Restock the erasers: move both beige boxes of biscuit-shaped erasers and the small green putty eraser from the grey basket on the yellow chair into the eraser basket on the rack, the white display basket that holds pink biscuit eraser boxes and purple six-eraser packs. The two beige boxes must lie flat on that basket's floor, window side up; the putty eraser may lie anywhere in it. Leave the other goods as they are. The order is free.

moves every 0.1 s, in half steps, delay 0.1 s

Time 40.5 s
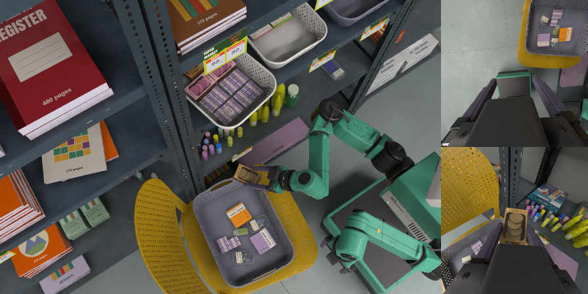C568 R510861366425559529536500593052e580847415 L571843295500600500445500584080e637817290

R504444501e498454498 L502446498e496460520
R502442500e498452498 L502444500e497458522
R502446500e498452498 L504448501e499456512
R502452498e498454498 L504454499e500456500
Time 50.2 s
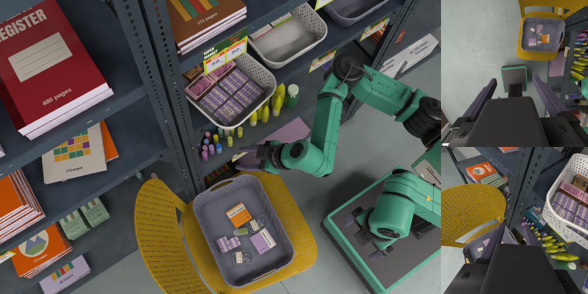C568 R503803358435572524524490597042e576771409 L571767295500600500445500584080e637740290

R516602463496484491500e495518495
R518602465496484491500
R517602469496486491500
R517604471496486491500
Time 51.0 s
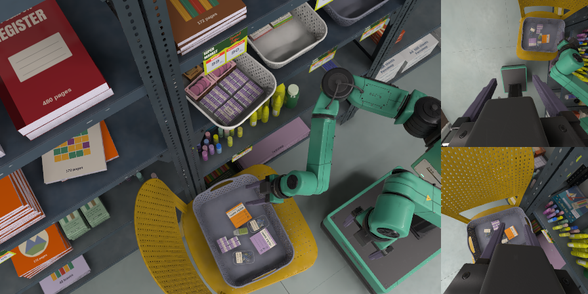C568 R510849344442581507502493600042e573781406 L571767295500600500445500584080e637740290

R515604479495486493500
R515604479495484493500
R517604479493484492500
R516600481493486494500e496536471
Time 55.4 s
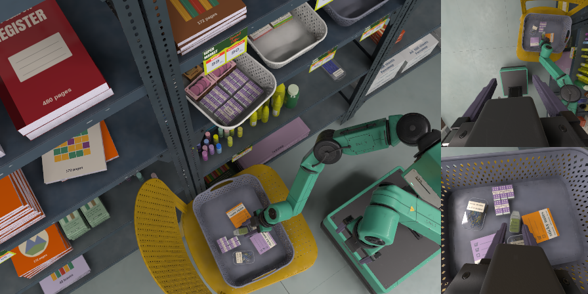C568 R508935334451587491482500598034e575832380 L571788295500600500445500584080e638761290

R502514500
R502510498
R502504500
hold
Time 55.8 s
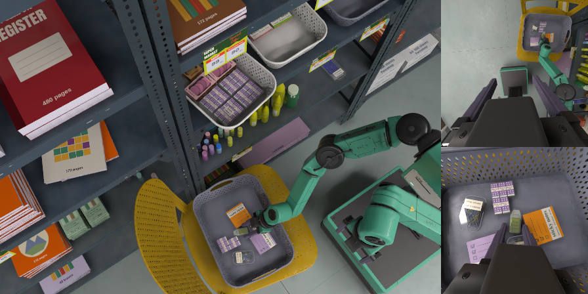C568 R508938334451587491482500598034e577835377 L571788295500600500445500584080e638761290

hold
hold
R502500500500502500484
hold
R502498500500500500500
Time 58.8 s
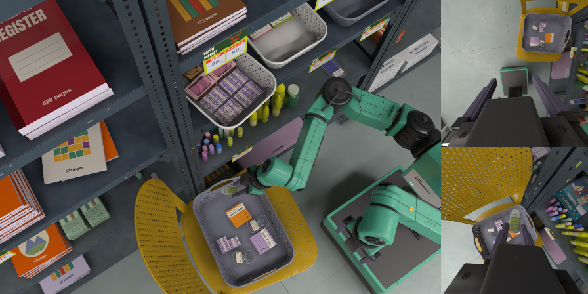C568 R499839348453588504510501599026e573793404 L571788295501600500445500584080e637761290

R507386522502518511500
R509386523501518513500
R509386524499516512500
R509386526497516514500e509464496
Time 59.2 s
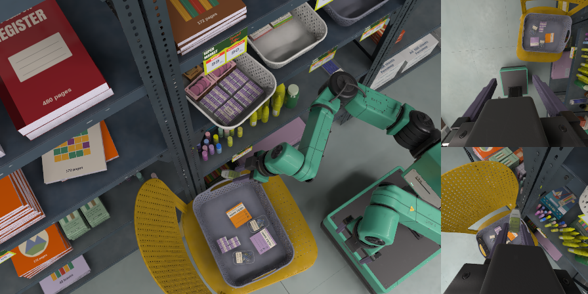C568 R500815353447584510522502598026e575786404 L571788295501600500445500584080e637761290

R511388527499516516500e511462494
R513392525499516516500e510468492
R511406523499514514500e508474492
R511426517500510510500
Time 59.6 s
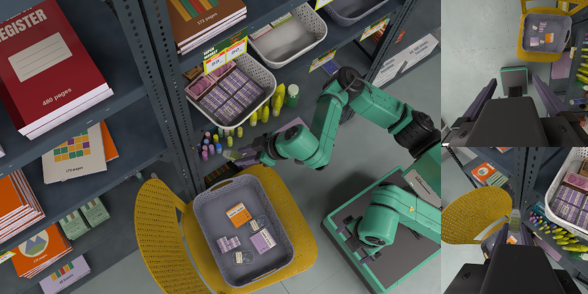C568 R502792359440578515532507594026e578779404 L571788295500600500445500584080e637762290

R506458510501506506500
hold
hold
R502498498
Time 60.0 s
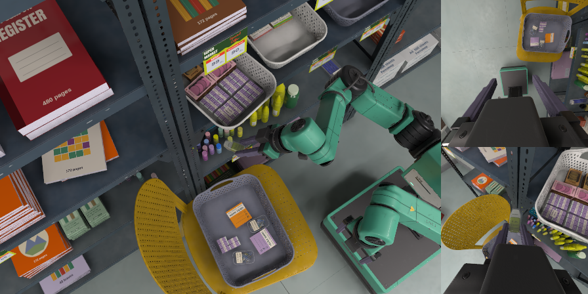C568 R503785361437576517536509593026e578776403 L571788295500600500445500584080e637761290

hold
hold
R506498499
R506498499
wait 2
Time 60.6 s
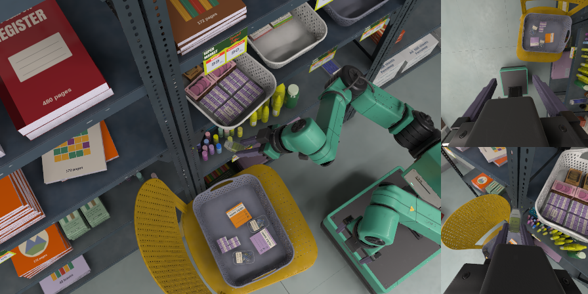C568 R503785361437576517536509593026e578776403 L571788295500600500445500584080e638761290

R495498523498504500500
R485498550497510497500
R478500573495514495500
R475502585497518495500
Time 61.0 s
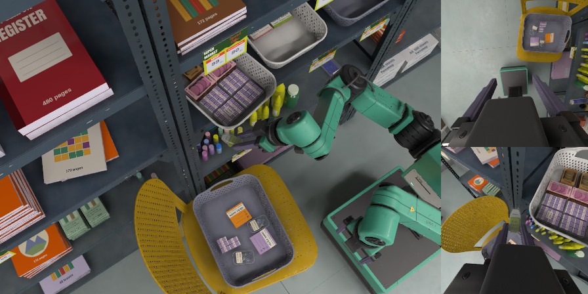C568 R500785367440577518540510591026e579777404 L571788295500600500445500584080e638761290

R477504585499518494500
R483506578499516494500
R487514571500516492500e502500502
R487526569500518492500
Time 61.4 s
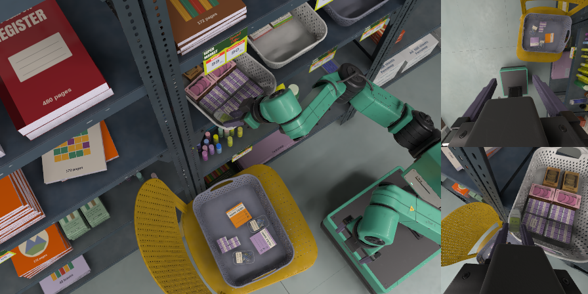C568 R495786385446581524551509585026e579778406 L571788295500600500445500584080e638761290

R488540573499522487500
R487552577499524485500
R489556571499522485500
R493550562501520488500
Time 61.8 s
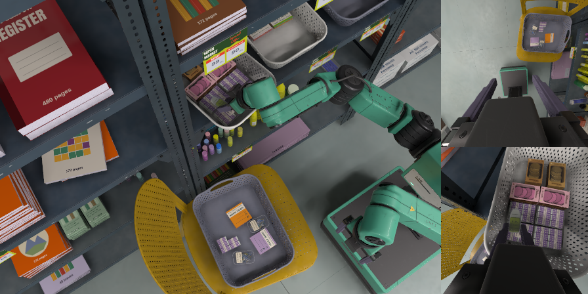C568 R491796401460586531565504576026e578780406 L571788295500600500445500584080e638761290

R498534538502514492500
R502520517
R503510505500502500500
R503504503500500500510
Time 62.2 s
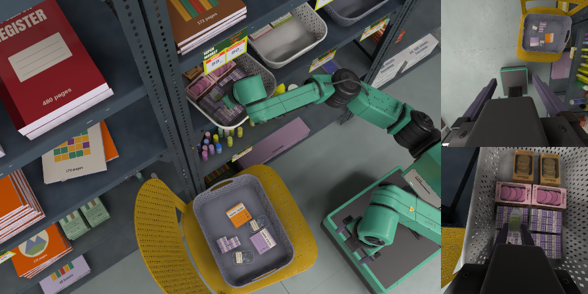C568 R490804408467588534571500570026e576782404 L571788295500600500445500584080e638761290

R502500500500500500509
hold
R502500498
hold
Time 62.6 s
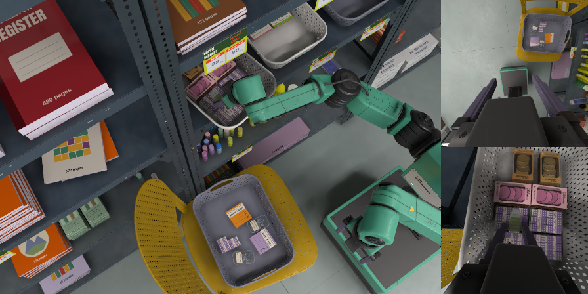C568 R490804409467588534571500570035e576782404 L571788295500600500445500584080e638761290

R504498499
hold
hold
R509484496499496504500
R513470488498490510500
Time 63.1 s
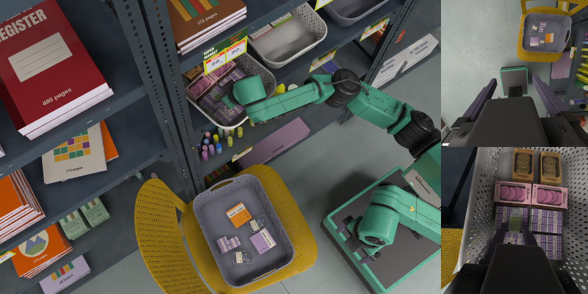C568 R490804408467588534571500570035e576782404 L571788295501600500445500584080e638761290

R518458475495482515500
R519450459494478519495
R523442440493474521500e520498531
R527440422495472521486
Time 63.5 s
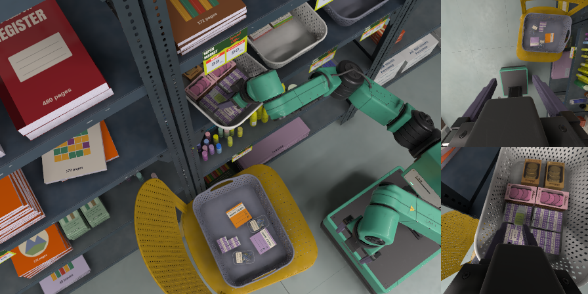C568 R493795402452584525560511579035e580784412 L571788295501600500445500584080e638761290

R536444412496470520500
R543452407498470520491
R552474413500472518500
R559502425501474515500
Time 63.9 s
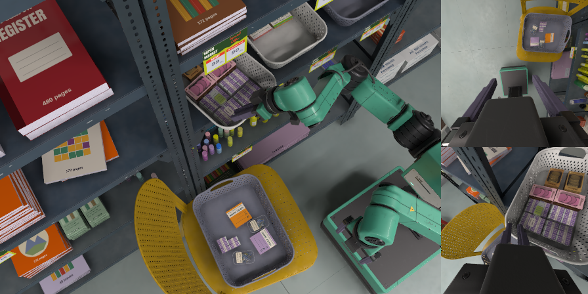C568 R501784383435575511539520590012e583784417 L571788295501600500445500584080e638761290

R559534454506478511500
R556558486510484508500
R549570527519492506500
R541570558526498504500
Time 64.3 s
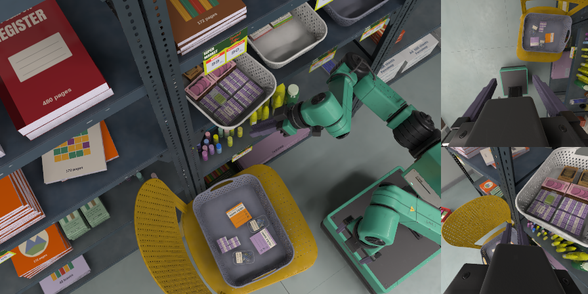C568 R513792376427568506524517595012e587792424 L571788295501600500445500584080e638761290

R535554565526504502500
R529534555524508501500
R517516532515506499500
hold
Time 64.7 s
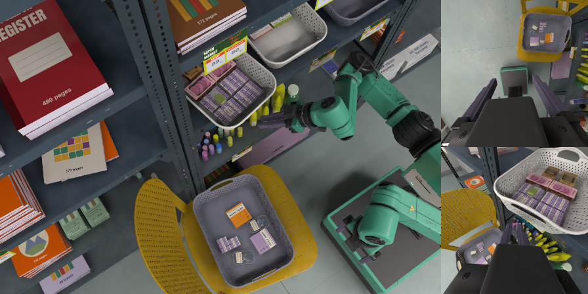C568 R519802389425564519526501596012e595802432 L571788295501600500445500584080e638761290

hold
hold
hold
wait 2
R502498500
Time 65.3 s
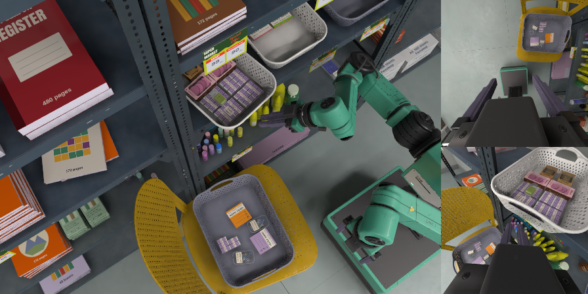C568 R519803389426564520527500596012e596803432 L571788295500600500445500584080e638761290

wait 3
R494498511
R483498521
R481498522502500500500
R484498519
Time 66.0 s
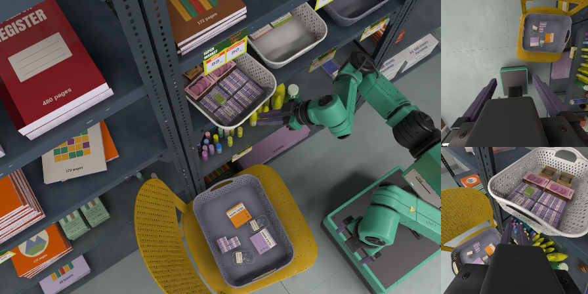C568 R517803392426565520527500596012e596803432 L571788295500600500445500584080e638761290

R486496517
R486496519
R483496523
R481496522e501508496
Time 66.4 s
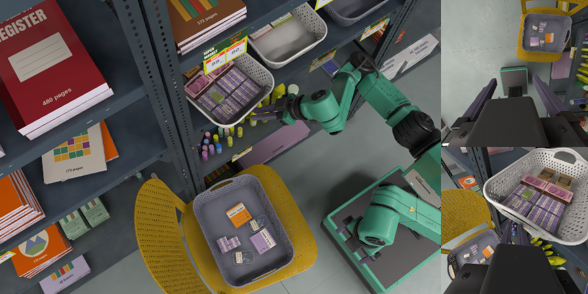C568 R513803396426565521527500596012e597804433 L571788295500600500445500584080e638761290

R480496524
R481496522
R481498522
R481498522
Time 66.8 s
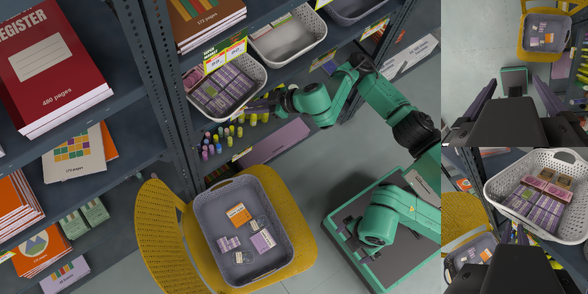C568 R508803401426564521527500596012e596805432 L571788295500600500445500584080e637762290

R480498524
R480498524
R480498524
R480498524
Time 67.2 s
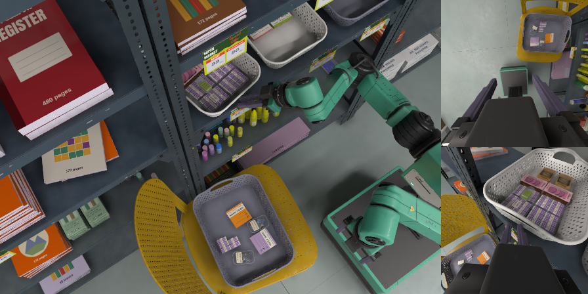C568 R504803406426564521527500596012e596804432 L571788295500600500445500584080e637762290

R481498522
R481498522
R481498520
R486498517
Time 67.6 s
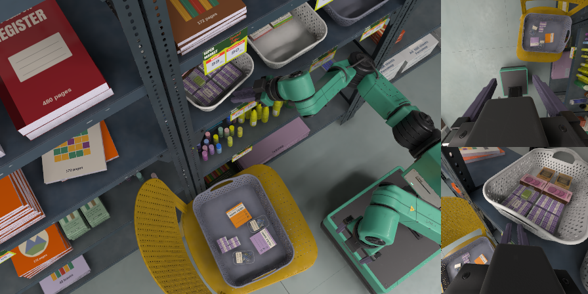C568 R499803411426564521527500596012e596804432 L571788295500600500445500584080e637762290

R494498509
R502496500500500500513
R515492487
R528488473500500500525
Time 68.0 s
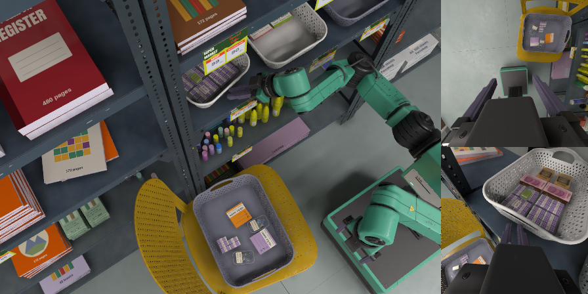C568 R497803413426565521527500596012e595803432 L571788295500600500445500584080e637762290

R540486459
R547484453500500500513
R545486454
R537488463
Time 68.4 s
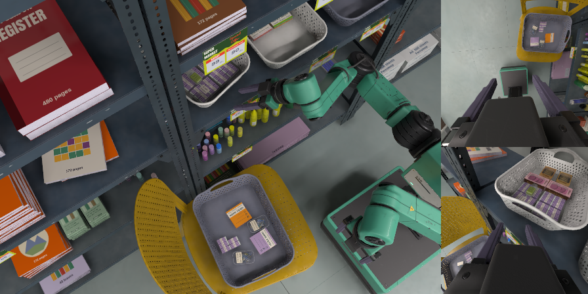C568 R504800405426564521527500596050e596803432 L571788295501600500445500584080e637762290

R523492478
hold
hold
hold
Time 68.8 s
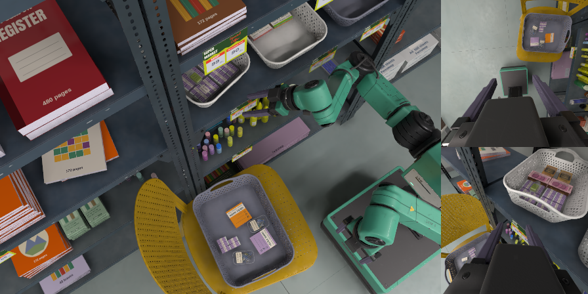C568 R509799400426564521527500596050e595803432 L571788295500600500445500584080e637762290

hold
hold
hold
hold
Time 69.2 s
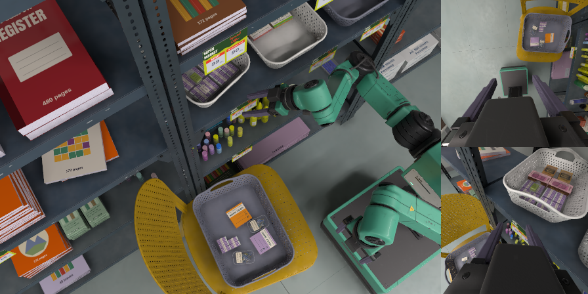C568 R509799401426565521527500596050e595803432 L571788295500600500445500584080e637762290

hold
hold
hold
hold
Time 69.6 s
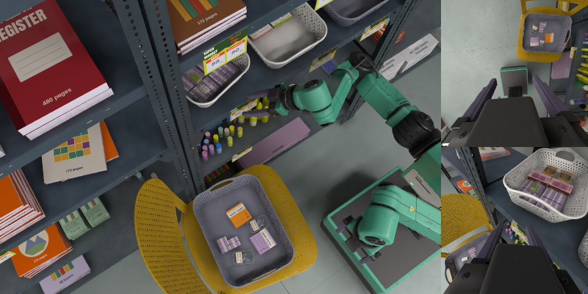C568 R509799401427565521527500596050e595803432 L571788295500600500445500584080e637762290

done
